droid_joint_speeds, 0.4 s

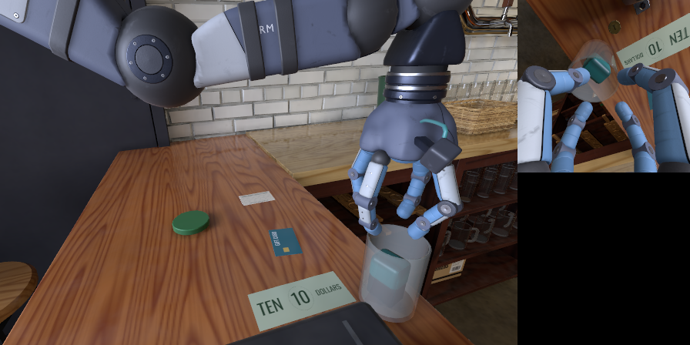R joints 20 51 58 0 -109 -121, 516 -185 152, 0 0 -100, -20 98 0, 49, tips 0 -33 146, 32 1 147, 0 32 146, -32 0 147. Torso joints 678. Base. Camera 252 -400 345, 32 86 -39, 93 -37 -4

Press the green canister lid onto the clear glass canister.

[0.00, 0.00, 0.00, 0.00, 0.00, 0.00, 0.68, 0.000, 0.000, 0.000, 0.000, 0.000, 0.000, 0.000, 0.000, 0.000, 0.000, 0.000, 0.000, 0.000, -0.063, 0.089, 0.049]
